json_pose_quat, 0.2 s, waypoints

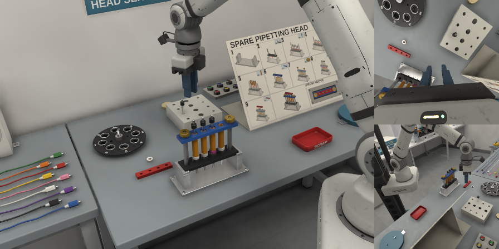R 552 -298 182, 0 0 -100, -23 -97 0, 25. Base. Camera 234 622 665, 29 -80 -52, -95 -31 -6
{"arm": {"position": [0.552, -0.298, 0.182], "rotation": [0.000, 0.993, -0.114, 0.002], "gripper": 0.025}, "base": [0.000, 0.000, 0.000]}

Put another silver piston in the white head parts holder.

{"arm": {"position": [0.521, -0.252, 0.196], "rotation": [0.000, 0.999, 0.043, 0.002]}}
